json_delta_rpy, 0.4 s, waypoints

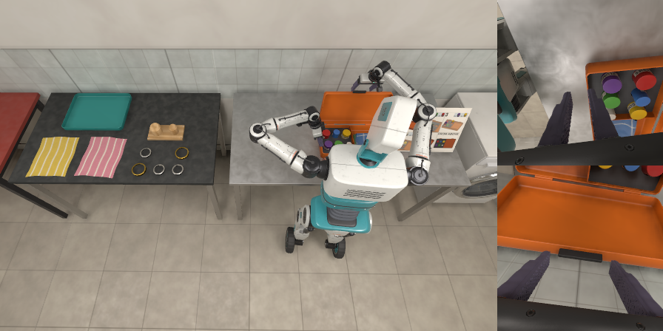R 658 -79 326, 38 3 -92, -10 100 0, 98. L 334 143 199, -2 -38 -93, 99 11 -7, 26. Base. Camera -598 459 1530, 48 6 -87, 11 -99 -1

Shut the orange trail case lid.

{"right": {"position": {"x": 9.8, "y": 1.4, "z": -21.8}, "rotation": {"roll": 0.0, "pitch": -0.1, "yaw": 0.0}}, "left": {"position": {"x": -0.2, "y": -0.1, "z": 0.1}, "rotation": {"roll": 0.1, "pitch": -0.1, "yaw": 0.0}}}
